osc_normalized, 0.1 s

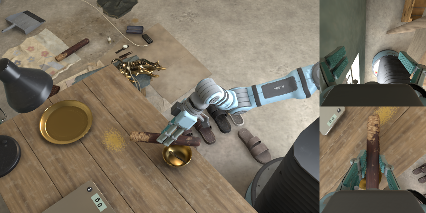R 530 -434 856, 53 -21 -82, -67 -70 -25, 32. L 549 268 766, -1 4 -100, 9 -100 -4, 120. Camera 898 -8 1796, -37 -46 -81, -78 62 0

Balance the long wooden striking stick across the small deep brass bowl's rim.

[-0.026, 0.084, -0.007, 0.001, -0.010, 0.086, 0.80, 0.000, 0.000, 0.000, 0.000, 0.000, 0.000, -1.00]
